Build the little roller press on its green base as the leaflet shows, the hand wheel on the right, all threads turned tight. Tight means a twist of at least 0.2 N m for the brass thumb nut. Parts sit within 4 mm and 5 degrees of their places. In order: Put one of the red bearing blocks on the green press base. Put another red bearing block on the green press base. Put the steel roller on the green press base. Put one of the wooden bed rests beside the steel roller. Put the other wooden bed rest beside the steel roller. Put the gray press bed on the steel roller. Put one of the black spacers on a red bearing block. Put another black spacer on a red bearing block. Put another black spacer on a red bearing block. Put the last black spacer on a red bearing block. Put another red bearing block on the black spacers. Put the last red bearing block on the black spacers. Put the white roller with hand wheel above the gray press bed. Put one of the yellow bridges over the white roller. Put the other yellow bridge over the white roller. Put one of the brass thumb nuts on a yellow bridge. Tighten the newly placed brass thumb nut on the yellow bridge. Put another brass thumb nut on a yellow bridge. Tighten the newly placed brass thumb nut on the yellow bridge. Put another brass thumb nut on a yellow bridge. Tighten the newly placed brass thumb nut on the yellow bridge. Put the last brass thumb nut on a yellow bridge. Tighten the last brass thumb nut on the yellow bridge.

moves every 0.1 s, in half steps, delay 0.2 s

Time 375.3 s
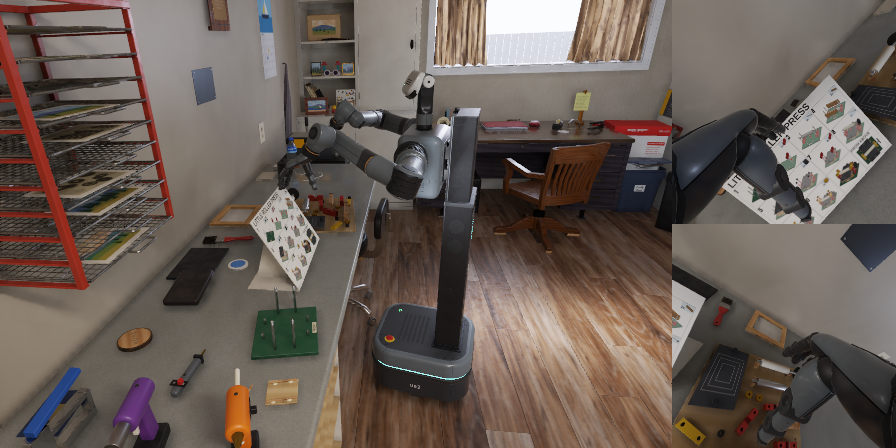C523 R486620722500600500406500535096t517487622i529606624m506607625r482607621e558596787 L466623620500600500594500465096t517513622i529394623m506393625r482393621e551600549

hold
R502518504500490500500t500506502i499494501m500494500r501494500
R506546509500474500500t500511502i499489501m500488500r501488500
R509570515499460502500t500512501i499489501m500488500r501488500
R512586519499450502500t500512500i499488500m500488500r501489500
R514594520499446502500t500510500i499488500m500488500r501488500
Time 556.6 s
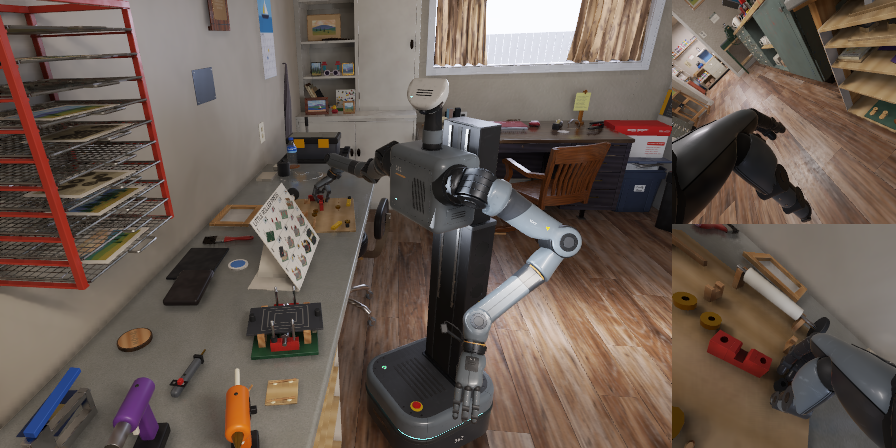C523 R479697779500600500400500508022t517528624i525567624m506566625r487541567e540637702 L583733469500600500533500594096t517513622i529394623m506393625r482393621e662642528

Ri500496500m500495500
Rt500504500i500496500m500495500
Rt500504500i500496500m500495500
Rt500499500i500496500m500499500
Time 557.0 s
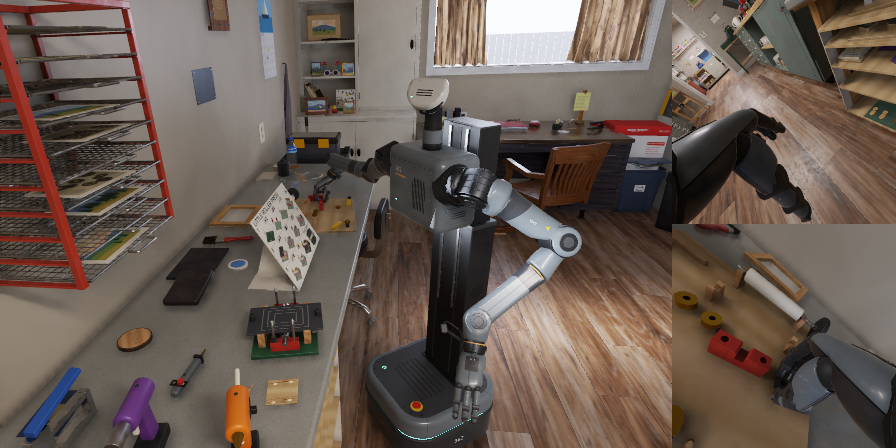C523 R479698779500600500400500507013t517532624i525563624m506560625r487541567e540637702 L583733469500600500533500594096t517513622i529394623m506393625r482393621e662642528

Rt500503499i500499500m500498499
Rt501509497i500498499m500496498r500500498
Rt501516495i500496498m500493497r500500497
R500492500t501512496m500494497
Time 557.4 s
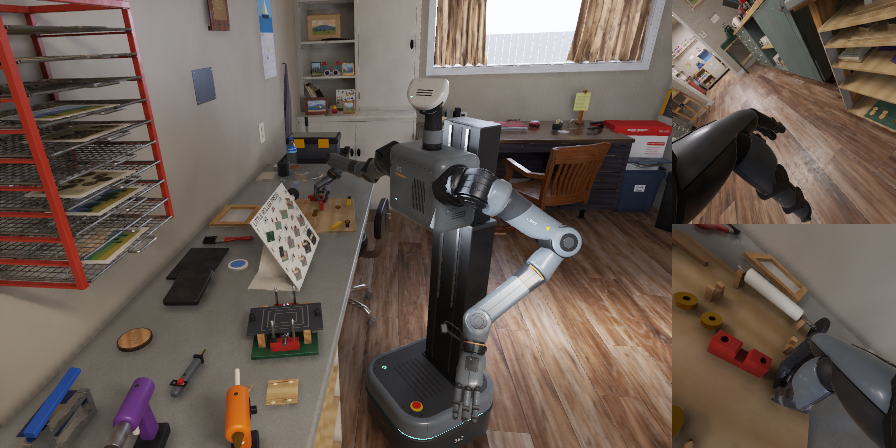C523 R479697779500600500400500507011t517532624i525561625m506558625r487541567e540637702 L583733469500600500533500594096t517513622i529394623m506393625r482393621e662642528

R500480500t500510497r500500497
R500472500r500500497
R500468500
R500462500i500495499r500500497
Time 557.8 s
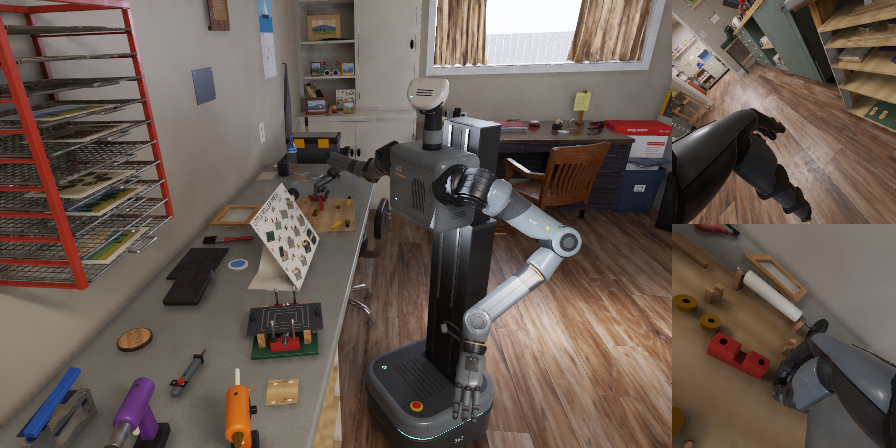C523 R479695779500600500400500507008t517535623i525561624m506558625r487541563e541637702 L583733469500600500533500594096t517513622i529394623m506393625r482393621e662642528

R500460500
R500474500
R500490500t500510497m500493497r500501497
hold
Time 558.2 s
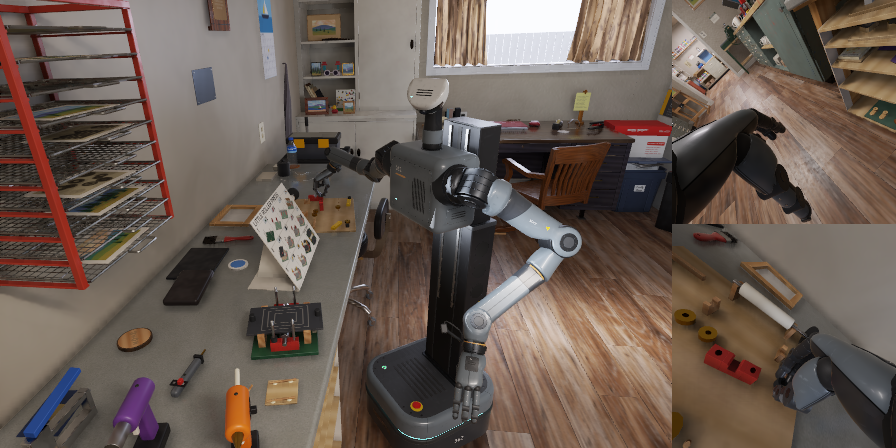C523 R479687779500600500400500507008t517535623i525560624m506558625r487541560e544636703 L583733469500600500533500594096t517513622i529394623m506393625r482393621e662642528

R500500500t500511497
Ri500495498r500501499
R498496496
R485478482t501512496
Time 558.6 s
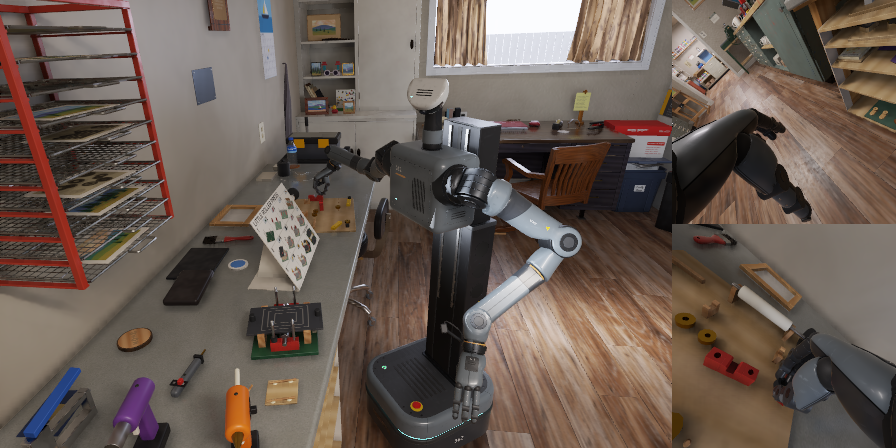C523 R479686779500600500400500507007t517535623i525560624m506558625r487542557e544636703 L583733469500600500533500594096t517513622i529394623m506393625r482393621e662642528

R471456463m500492497
R456440445500498500500t501513495m500492496
R445434429m500491496e518514497
R440432419497498501500i500495499e513510498
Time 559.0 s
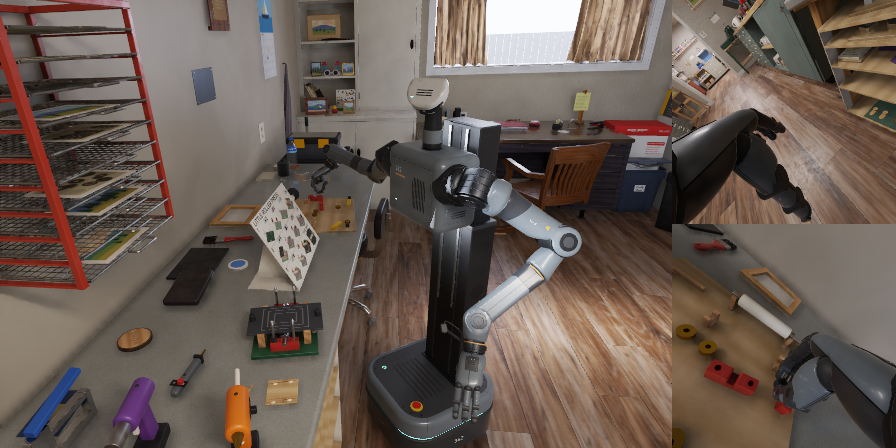C523 R474680774500600500400500507007t517535623i525559624m506558625r486542557e548639701 L583733469500600499533500594096t517513622i529394623m506393625r482393621e662642528

R439432411496496500500i500495498
R440432410497496498500
R440434407498496499500
R442434403498496499500
